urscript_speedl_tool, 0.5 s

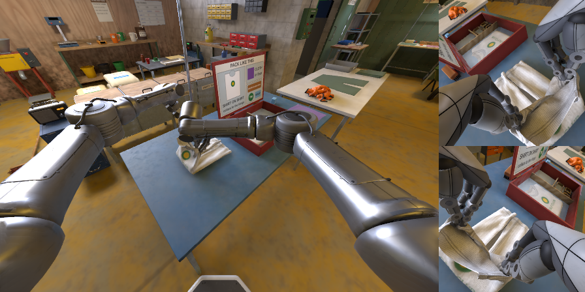R -107 496 534, -28 95 -13, 60 29 74, 0, tips 18 45 134, 25 52 135, 7 57 136, -11 52 131. L -191 496 642, -19 95 -25, -86 -28 -42, 0, tips 18 -48 134, 26 -53 135, 7 -58 136, -11 -52 131. Base. Head 0 42. Camera 647, 0 67 74, 100 0 0

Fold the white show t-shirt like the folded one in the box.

speedl(in_tool([0.002, -0.023, 0.005, 0.00, 0.00, 0.00]), a=5) # right
rq_move(255) # right
set_thumb([0.000, 0.000, 0.000]) # right
set_index([0.000, 0.000, 0.000]) # right
set_middle([0.000, 0.000, 0.000]) # right
set_ring([0.000, 0.000, 0.000]) # right
speedl(in_tool([0.008, 0.024, 0.007, 0.00, 0.00, 0.00]), a=5) # left
rq_move(255) # left
set_thumb([0.000, 0.000, 0.000]) # left
set_index([0.000, 0.000, 0.000]) # left
set_middle([0.000, 0.000, 0.000]) # left
set_ring([0.000, 0.000, 0.000]) # left
set_base([0.015, -0.016, 0.000])
set_head([0.00, 0.00])
